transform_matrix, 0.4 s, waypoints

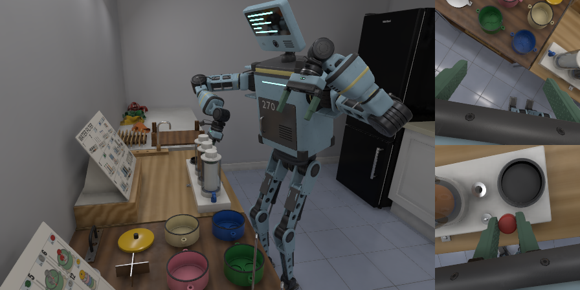R 353 -217 114, 31 -10 -95, -30 -95 0, 25. L 396 392 455, 44 -1 -90, 0 -100 1, 110. Base. Camera 1079 1010 654, -51 -79 -33, -85 53 1
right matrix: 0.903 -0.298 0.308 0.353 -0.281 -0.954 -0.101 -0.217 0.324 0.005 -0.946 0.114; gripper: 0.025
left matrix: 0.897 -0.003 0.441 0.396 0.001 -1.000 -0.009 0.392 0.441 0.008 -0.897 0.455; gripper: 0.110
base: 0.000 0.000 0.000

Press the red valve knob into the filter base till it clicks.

right matrix: 0.931 -0.181 0.317 0.374 -0.172 -0.983 -0.057 -0.179 0.322 -0.001 -0.947 0.090; gripper: 0.014
left matrix: 0.897 -0.004 0.441 0.396 0.001 -1.000 -0.010 0.392 0.441 0.009 -0.897 0.455
